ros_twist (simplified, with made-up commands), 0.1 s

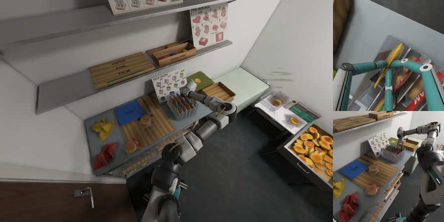R 19 -833 130, -21 -23 -95, 63 71 -31, 4, tips 0 -9 199, 7 4 199, -7 5 199. Base. Head -68 56. Camera 13 -79 1054, 21 -51 -84, -93 -37 0

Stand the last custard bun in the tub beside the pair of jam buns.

twist: {linear: {x: 0.002, y: -0.004, z: 0.026}, angular: {x: 0.00, y: 0.00, z: 0.00}}
gripper: {position: 0.000}
thumb: {thumb_x: 0.000, thumb_y: 0.000, thumb_z: 0.000}
index: {index_x: 0.000, index_y: 0.000, index_z: 0.000}
middle: {middle_x: 0.000, middle_y: 0.000, middle_z: 0.000}
cmd_vel: {linear: {x: 0.000, y: 0.000}, angular: {z: 0.00}}
head: {pan: 0.00, tilt: 0.00}
